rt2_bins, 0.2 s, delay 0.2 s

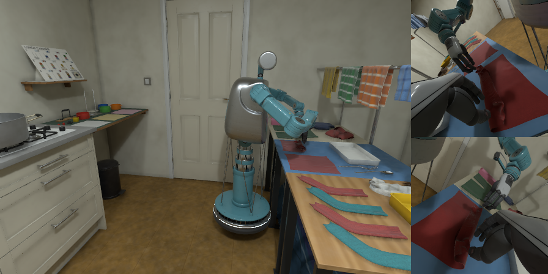R 398 -82 853, 1 0 -100, 18 98 0, 24, tips 15 27 124, 21 66 125, 4 66 126. L 397 94 852, 0 0 -100, -18 98 0, 25, tips 15 -27 125, 21 -66 125, 4 -67 125. Base. Camera 2 -1649 1322, -18 94 -29, 98 18 0

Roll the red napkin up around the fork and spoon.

0 128 130 124 128 128 138 175 128 128 128 128 128 128 128 128 128 123 124 119 128 128 125 183 128 128 128 128 128 128 128 128 128 128 128 128
